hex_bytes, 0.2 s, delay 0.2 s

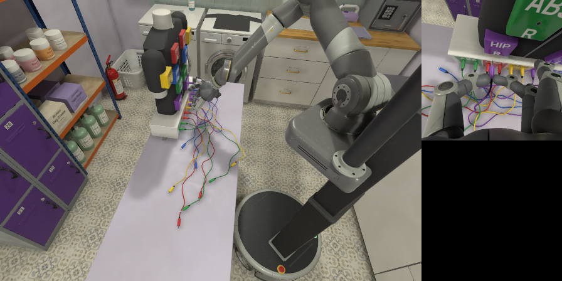R -69 738 874, -61 78 11, 8 -8 99, 4, tips 0 -15 158, 30 96 176, 0 12 161, -30 95 176. Base. Camera 887, 3 76 64, 100 -3 0

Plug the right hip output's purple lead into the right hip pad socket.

80B81180F7ED7FA80FFFF8007E881A8007DF80A8008278408007E680D800800800
